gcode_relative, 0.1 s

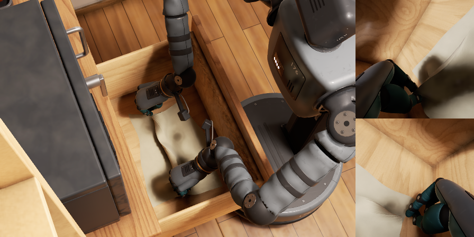R 383 -201 472, -2 -5 -100, 98 -22 0, 0, tips 10 49 118, 22 45 124, 6 47 64, -10 43 55, -22 42 50. L 379 56 473, 5 25 -97, -98 20 0, 0, tips 14 -42 124, 16 -56 127, 6 -45 63, -10 -43 56, -22 -42 51. Camera 580 446 2126, -15 -33 -93, -93 38 1

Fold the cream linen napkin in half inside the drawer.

T1 M100 (middle) 0.0 -0.2 1.5
T1 M100 (ring) 0.0 -0.7 1.6
T1 M100 (little) 0.0 -0.9 1.7
